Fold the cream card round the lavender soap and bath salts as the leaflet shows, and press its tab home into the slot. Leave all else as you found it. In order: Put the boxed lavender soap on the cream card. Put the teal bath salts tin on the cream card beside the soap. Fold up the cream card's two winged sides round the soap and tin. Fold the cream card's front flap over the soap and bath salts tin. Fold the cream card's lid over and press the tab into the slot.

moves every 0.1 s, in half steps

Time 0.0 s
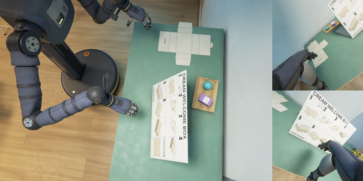C573 R473743305500600500597500478096t515488623i521606624m504606625r487607622l472604602e375708282 L491730415500600500403500522096t515512623i521394624m504394625r487393622l472396602e431746448

hold
L515504496498504501500e514498513
L540510487496510501500e534492532
L567518480494514502500e553482548
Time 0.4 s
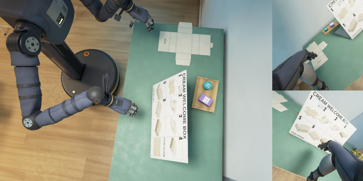C573 R473743304500600500597500478096t515488623i521606624m504606625r487607622l472604602e375708282 L496731413499600499404500527096t515512623i521394624m504394625r487393622l472396602e434745451

L586524472493516504500e565472555
L597526469493516504500e572462557
L599526467492514502500e573454555
L599526467492514500500e570448549
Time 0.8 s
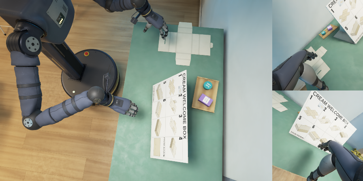C573 R473743304500600500597500478096t515488623i521606624m504606625r487607622l472604602e375708282 L516737406496600495407498538096t515512623i521394624m504394625r487393622l472396602e449737462

L599526467492516500500e566442538
L601526468492516502500e564436522
L601528466492514502500e559432504
L599526467492514500500e552434484
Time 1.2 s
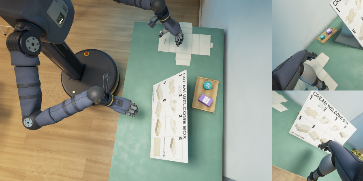C573 R473743305500600500597500478096t515488623i521606624m504606625r487607622l472604602e375708282 L537742399493599491412498548096t515512623i521394624m504394625r487393622l472396602e463724466

L597524469492514500500
L586522472492514500500
L566516476492514500500
L539510485494512500500
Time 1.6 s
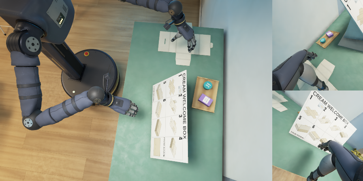C573 R474743304500600500597500478096t515488623i521606624m504606625r487607622l472604602e375708282 L554747394489599487418499557096t515512623i521394624m504394625r487393622l472396602e471710456

L517504493
hold
hold
hold
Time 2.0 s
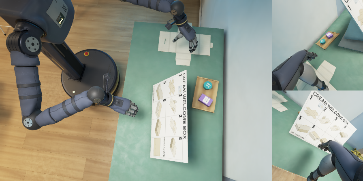C573 R473743305500600500597500478096t515488623i521606624m504606625r487607622l472604602e375708282 L555747393490598486419500558096t515512623i521394624m504394625r487393622l472396602e472707454

L499500502
L499500504 B500500499
R498498499 L499500504 B501500498
R495498497 L499500502 B501500496
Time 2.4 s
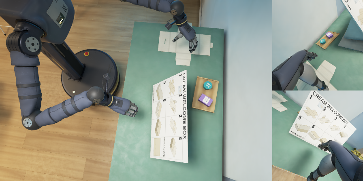C573 R473743304500600500597500477096t515488623i521606624m504606625r487607622l472604602e374708282 L555747393490599486419500558096t515512623i521394624m504394625r487393622l472396602e472708454

R495500495500502500500 L497500505 B502500494
R495502495 L496500507500498500500 B502500493
R495500495 L497498511 B502500492
L497500518500498500500 B502500491
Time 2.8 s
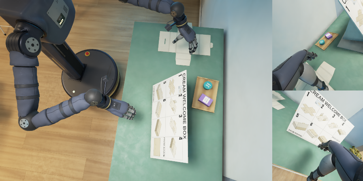C573 R470743301500600500597500475096t515488623i521606624m504606625r487607622l472604602e371707282 L554747391490599486420500559096t515512623i521394624m504394625r487393622l472396602e473710454

R497498497500502500500 L496500522500496500500 B503500490
R497500497 L495500525 B504500489
R497500497 L496500526500496500500 B504500488
R495500497 L497500530 B504500487
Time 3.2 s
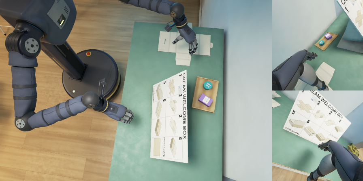C573 R467743296500600500596500471096t515488623i521606624m504606625r487607622l472604602e368706281 L554747390490599486420500560096t515512623i521394624m504394625r487393622l472396602e475713455

R494500496 L496500533501496502500 B504500486
R494500496500502500500 L495498535498494501500 B504500485
R495500498 L494500536498494501500 B505500484
R495500498 L494500541500494500500 B505500483
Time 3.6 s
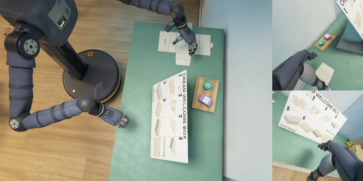C573 R462743291500600500594500465096t515488623i521606624m504606625r487607622l472604602e362705280 L554747389490598486420501560096t515512623i521394624m504394625r487393622l472396602e477716456

R497500497 L495500543500494500500 B506500481
R497500497500502500500 L494502545500494500500 B506500481
R495500498 L494500548501494502500 B506500480
R495500498 L494500553501492502500 B506500479
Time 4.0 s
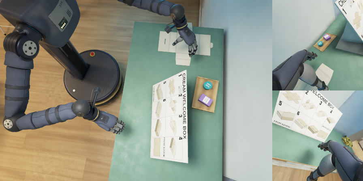C573 R457743284500600500591500459096t515488623i521606624m504606625r487607622l472604602e356705280 L554747387489598486421500561096t515512623i521394624m504394625r487393622l472396602e480720457

R497498497 L494500555500492500500 B506500478
R497498499 L493500556500492500500 B507500478
R497500499 L494500556500492500500 B507500478
L494500559500492500500 B507500477
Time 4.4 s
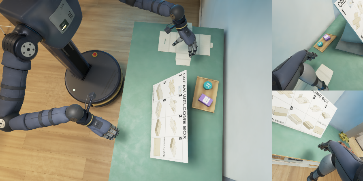C573 R451743279500600500589500454096t515488623i521606624m504606625r487607622l472604602e349704280 L554747387490598486421501561096t515512623i521394624m504394625r487393622l472396602e483723459

R497500499 L494500562501492502500 B507500476
R496498497500502500500 L494500563501492502500 B507500475
R496500498 L494500561500492500500 B508500475
L494502564500490500500 B508500475
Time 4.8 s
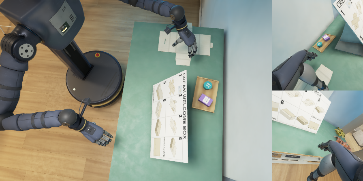C573 R442743271500600500584500446096t515488623i521606624m504606625r487607622l472604602e342703281 L553747386490598486422501562096t515512623i521394624m504394625r487393622l472396602e486726461

L495500567500490500500 B508500475
L494500568501490502500 B507500475
R498498501 L493500568501490502500e484498559 B508500475
R497498500 L494500568500490500500 B508500474
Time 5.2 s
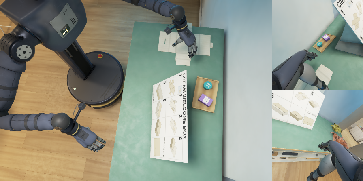C573 R434743265500600500580500440096t515488623i521606624m504606625r487607622l472604602e335703283 L554747386490599486421500562096t515512623i521394624m504394625r487393622l472396602e489727463

R497500500 L495500568500490500500 B508500474
L495500566501490502500 B507500474
L494500569501490502500 B508500474
L493500570500490500500 B508500474
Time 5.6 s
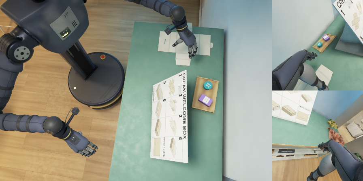C573 R426743260500600500576500435096t515488623i521606624m504606625r487607622l472604602e328703285 L554747385489599486421500562096t515512623i521394624m504394625r487393622l472396602e492726465

R503500500 L496500569500492500500 B508500475
L496500568500492500500 B507500475
L495500568500490500500 B507500476
L494500566501490501500 B507500476
